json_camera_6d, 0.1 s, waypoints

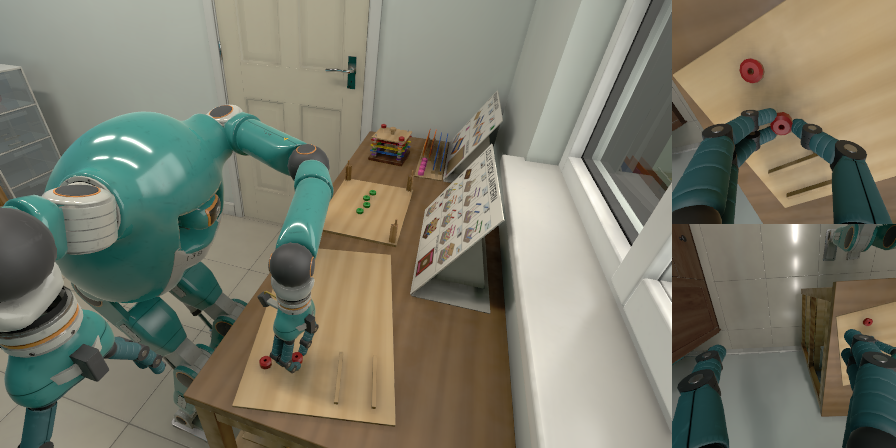R -262 215 406, -3 82 57, 31 -54 78, 126, tips 0 -75 146, 12 74 147, -12 74 147. L -76 260 718, -2 83 56, 58 -45 68, 14, tips 0 16 145, 12 -16 146, -12 -15 146. Base. Camera 666, 3 -82 -57
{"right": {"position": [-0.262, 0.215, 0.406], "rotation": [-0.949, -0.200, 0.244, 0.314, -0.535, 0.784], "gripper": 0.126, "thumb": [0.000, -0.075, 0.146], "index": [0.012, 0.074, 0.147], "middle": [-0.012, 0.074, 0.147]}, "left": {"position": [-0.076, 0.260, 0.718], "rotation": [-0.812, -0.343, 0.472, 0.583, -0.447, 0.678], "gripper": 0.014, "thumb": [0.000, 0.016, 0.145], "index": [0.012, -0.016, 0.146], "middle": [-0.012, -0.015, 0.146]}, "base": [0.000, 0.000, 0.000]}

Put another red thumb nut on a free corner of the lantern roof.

{"right": {"position": [-0.261, 0.215, 0.407], "rotation": [-0.949, -0.200, 0.244, 0.314, -0.535, 0.784], "gripper": 0.126, "thumb": [0.000, -0.075, 0.146], "index": [0.012, 0.074, 0.147], "middle": [-0.012, 0.074, 0.147]}, "left": {"position": [-0.059, 0.184, 0.755], "rotation": [-0.892, -0.276, 0.358, 0.451, -0.497, 0.741], "gripper": 0.000, "thumb": [0.000, 0.011, 0.143], "index": [0.012, -0.010, 0.144], "middle": [-0.012, -0.011, 0.144]}, "base": [0.000, 0.001, 0.000]}
